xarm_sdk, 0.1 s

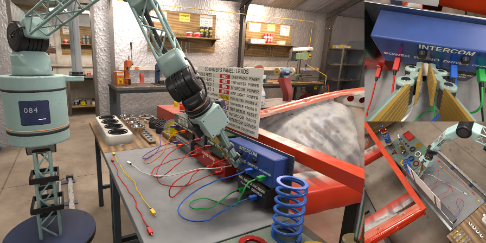R 818 659 148, 0 60 -80, 100 -1 0, 11. Camera 1513 125 483, -88 42 -23, 42 91 1
arm.set_servo_cartesian([817.8, 659.0, 147.7, -179.7, -36.9, 89.5])
arm.set_gripper_position(52)

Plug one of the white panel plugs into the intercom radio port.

arm.set_servo_cartesian([818.3, 668.2, 147.5, -180.0, -37.7, 89.6])
arm.set_gripper_position(0)
